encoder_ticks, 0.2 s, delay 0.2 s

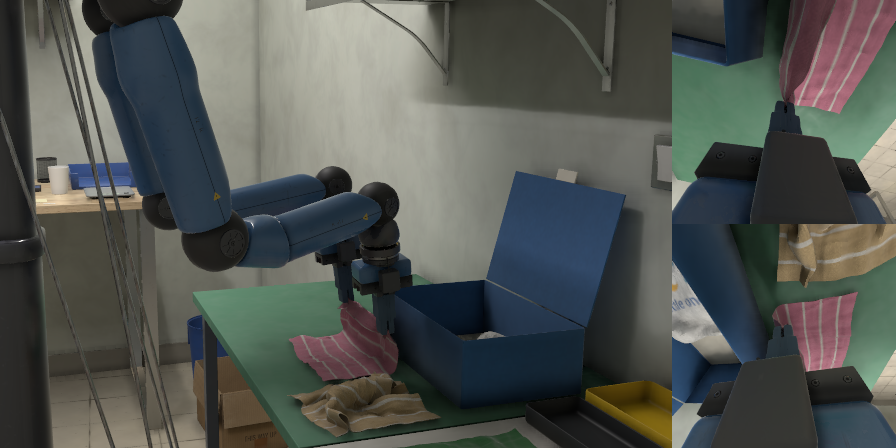R joints -21 11 89 2 -93 111, 503 -48 891, 11 7 -99, -99 1 -11, 2. L joints -5 7 94 3 -95 -84, 504 163 892, 10 -6 -99, -99 -1 -10, 2. Torso joints 777. Base. Camera -41 -1387 1334, 31 93 -18, 95 -32 0
1811,2175,3063,2067,991,3314,2,1986,2131,3121,2083,964,1095,2,777,0,0,2048

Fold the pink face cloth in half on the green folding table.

1786,2117,3118,2042,1024,3333,0,1976,2064,3182,2067,1010,1104,0,777,0,0,2048
